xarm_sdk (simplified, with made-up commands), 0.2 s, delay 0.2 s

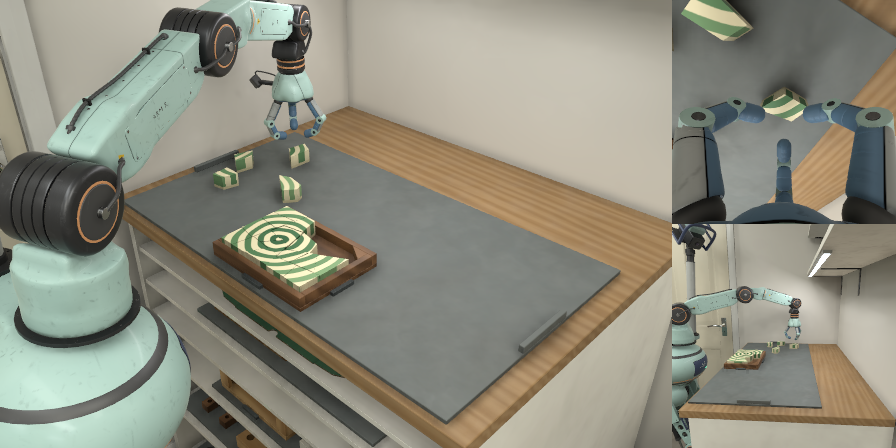R 625 302 956, 0 0 -100, 99 -11 0, 46, tips 0 -31 133, 27 16 133, -26 15 132. Base. Camera -273 -810 1592, 57 63 -52, 73 -68 -3
arm.set_servo_cartesian([625.2, 302.3, 956.0, -179.9, 0.1, 83.7])
arm.set_gripper_position(273)
arm.move_thumb(0.0, -31.1, 132.6)
arm.move_index(27.0, 15.6, 132.8)
arm.move_middle(-26.2, 15.3, 132.4)
base.move(0.0, 0.0, 0.0)

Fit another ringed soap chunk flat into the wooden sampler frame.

arm.set_servo_cartesian([626.6, 301.1, 926.6, -180.0, 0.1, 83.5])
arm.set_gripper_position(299)
arm.move_thumb(0.0, -33.1, 133.6)
arm.move_index(29.0, 16.6, 133.8)
arm.move_middle(-28.2, 16.3, 133.4)
base.move(0.1, 0.0, 0.0)
